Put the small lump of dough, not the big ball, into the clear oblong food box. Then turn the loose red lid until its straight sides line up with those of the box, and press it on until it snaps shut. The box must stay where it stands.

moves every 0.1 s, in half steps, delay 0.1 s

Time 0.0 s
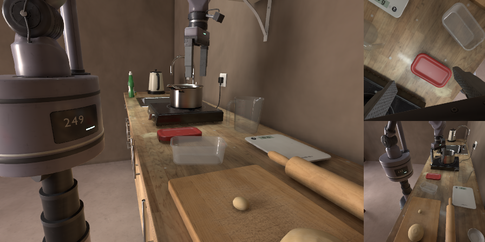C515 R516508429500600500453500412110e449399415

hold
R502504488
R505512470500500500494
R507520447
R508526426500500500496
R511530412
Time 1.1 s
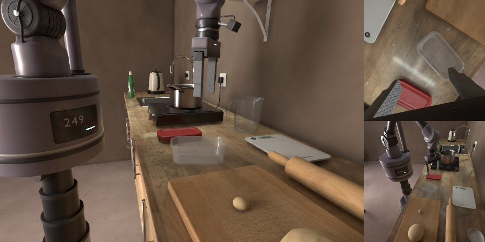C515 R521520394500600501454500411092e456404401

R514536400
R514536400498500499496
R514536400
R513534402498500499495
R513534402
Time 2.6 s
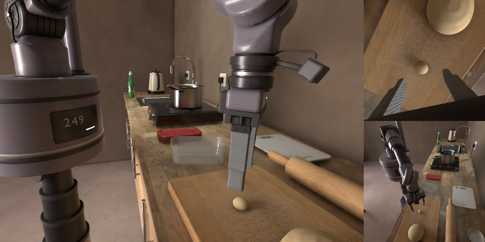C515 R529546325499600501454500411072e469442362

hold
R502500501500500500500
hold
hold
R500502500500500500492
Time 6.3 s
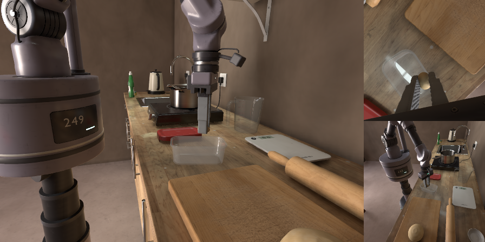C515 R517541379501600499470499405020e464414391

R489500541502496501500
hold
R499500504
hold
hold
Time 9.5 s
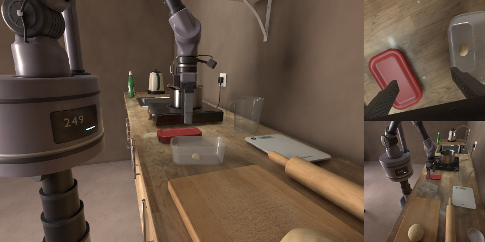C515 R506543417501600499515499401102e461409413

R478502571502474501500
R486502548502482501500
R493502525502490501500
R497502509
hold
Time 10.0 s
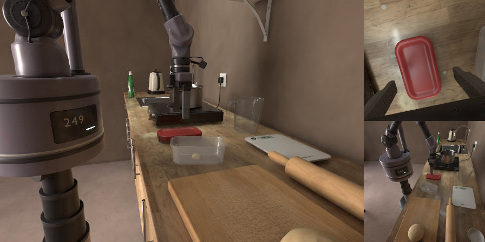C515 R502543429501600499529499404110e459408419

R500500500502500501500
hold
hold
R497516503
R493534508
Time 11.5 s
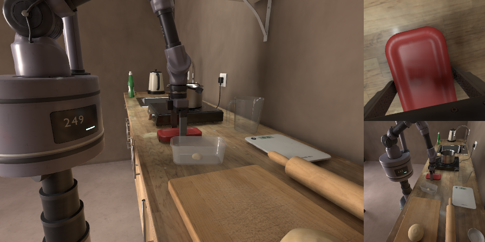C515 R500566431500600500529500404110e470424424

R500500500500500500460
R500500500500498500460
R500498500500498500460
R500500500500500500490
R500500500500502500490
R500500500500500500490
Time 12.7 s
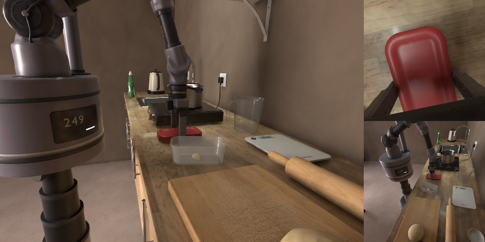C515 R500564431500600500529500404097e469423423

R505440481498502499500
R507424469498504499500
R512424451498508499500
R518434434496512499500
R523458417494516498500
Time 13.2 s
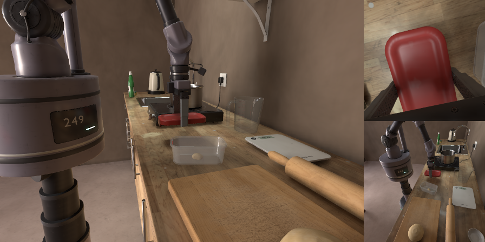C515 R503546420502600499524499403097e461409415

R527478405493518497500
R528494402493518495500
R526502401493518495500
R525508405491518495500
R524512413493516495500
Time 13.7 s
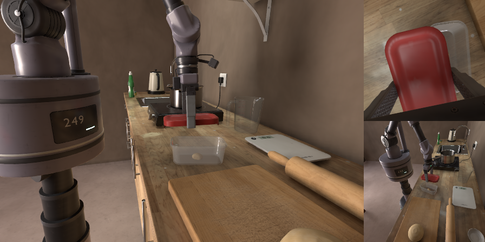C515 R510544395505600494507494400097e462410401

R518516434495510496500
R512518457497506497500
R507512481
hold
R500500500498500499500
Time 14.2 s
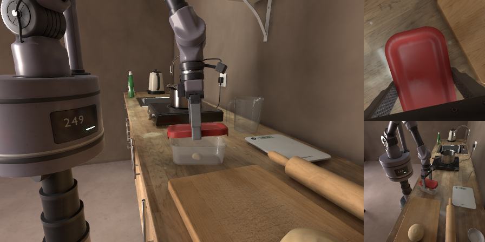C515 R513547385507599492501492400097e464413396

hold
hold
R501514498
R503524497
R507520498501500498500
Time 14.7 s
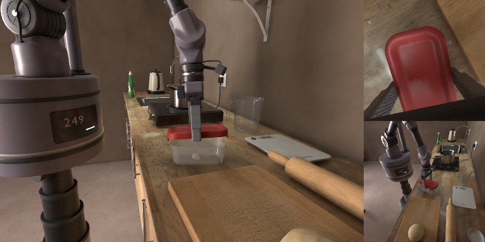C515 R513549384507599491501491400097e465414396

R508512501
R504510500500500506500
R500510500500500513500
R500510500
R501508498499500504500
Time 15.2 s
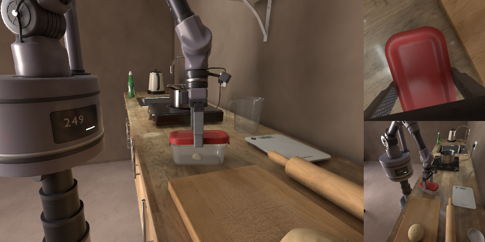C515 R515553384502600491502491400097e469419396

R500506496
R500504494
R500504494503500499500
R501506498506500500500
R499510502510500502500
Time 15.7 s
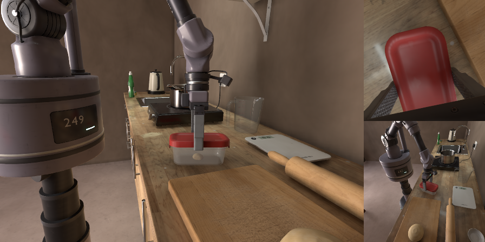C515 R514554383501600493502493400097e469420394

R499514502511500500500
R500516500509500499500
R500516500504500500500
R499518502502500501500
R499520502
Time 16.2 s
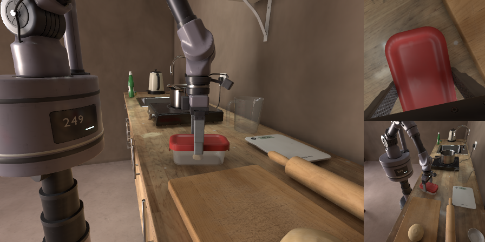C515 R514556383501600500502499400097e470422392

R499522502
hold
R500518500
hold
hold
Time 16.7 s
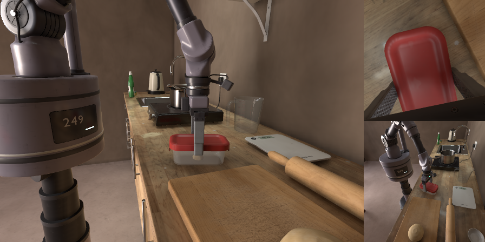C515 R514556383501600500502500400097e470422392

R500510500
R500502500
R500496500
R500492500
R500492500
hold
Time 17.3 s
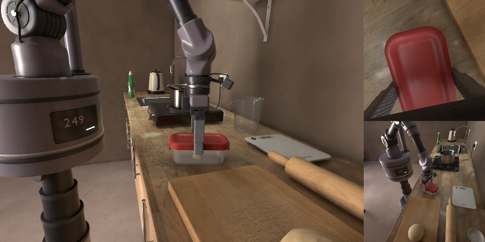C515 R514555383501600500502500400097e470421392

hold
R500504500
R500510500500500500513
hold
hold
hold
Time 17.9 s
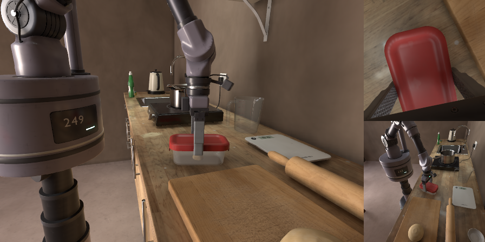C515 R514556383501600500502500400099e470422392

hold
hold
R500498500
R500484500
R500464500
R497440501
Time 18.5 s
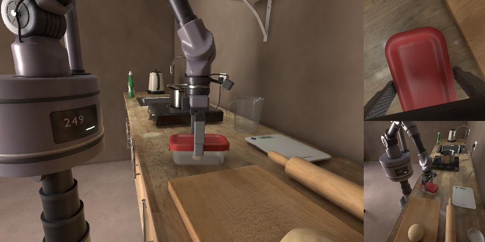C515 R515554383501600500502500400110e468419392

R497422501
R493416502
R489418502
R489436502
R491458501
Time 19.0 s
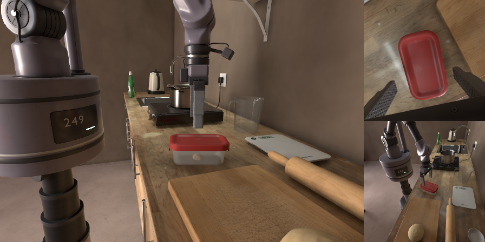C515 R513535384501600500502500400110e459408394

R496480500
hold
hold
hold
hold
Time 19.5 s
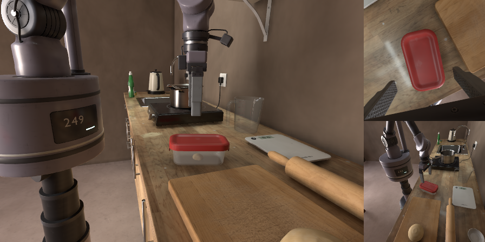C515 R512529384501600500502500400110e456404394

hold
hold
hold
hold
hold
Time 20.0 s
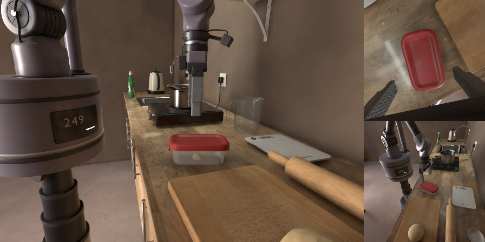C515 R512529384501600500502500400110e456405394

hold
hold
hold
hold
hold
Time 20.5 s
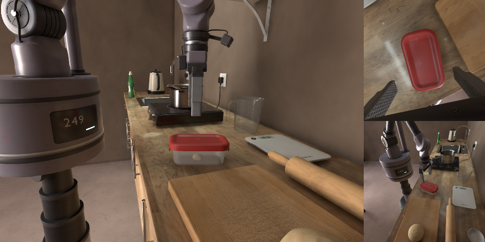C515 R512529384501600500502500400110e456405394

done
